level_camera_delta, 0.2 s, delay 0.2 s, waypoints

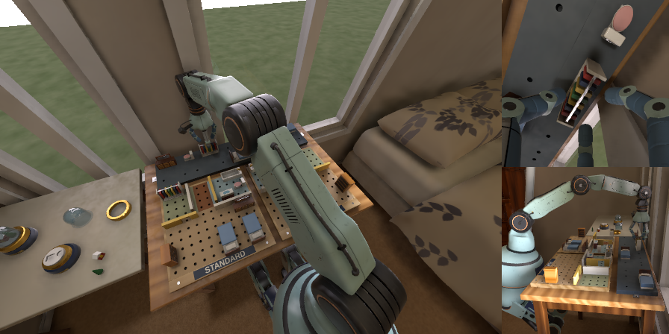R -198 524 549, 0 100 0, -38 0 92, 50, tips 0 -33 147, 29 17 146, -28 16 146. Base. Camera 602, 0 80 60, 100 0 0

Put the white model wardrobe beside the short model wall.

R501511500500500500492t500505500i496498501m503498501 B499500500
